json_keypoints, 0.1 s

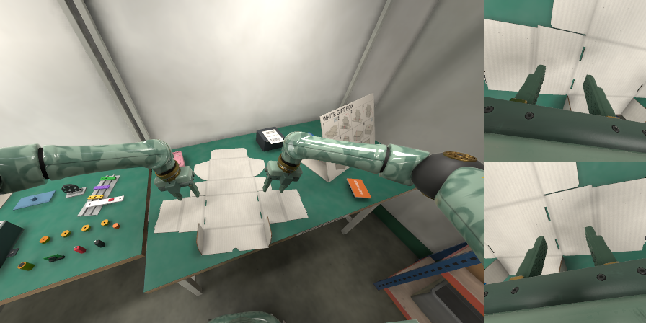R 505 -153 86, -1 22 -98, 2 -98 -22, 56. L 501 163 86, -1 -21 -98, 2 -98 21, 56. Base. Camera 152 -6 586, 71 -6 -70, -8 -100 0
{"right": {"points": [506.3, -179.4, 203.2, 503.6, -116.1, 94.4, 505.5, -190.5, 77.8]}, "left": {"points": [502.2, 188.1, 203.4, 501.5, 125.7, 94.0, 500.2, 200.3, 78.1]}, "base": [0.0, 0.0, 0.000]}

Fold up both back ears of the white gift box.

{"right": {"points": [555.5, -171.8, 187.5, 553.6, -115.3, 74.9, 555.6, -190.7, 63.0]}, "left": {"points": [550.9, 183.2, 187.0, 550.8, 127.6, 74.0, 549.6, 203.0, 62.7]}, "base": [0.0, -0.1, 0.000]}
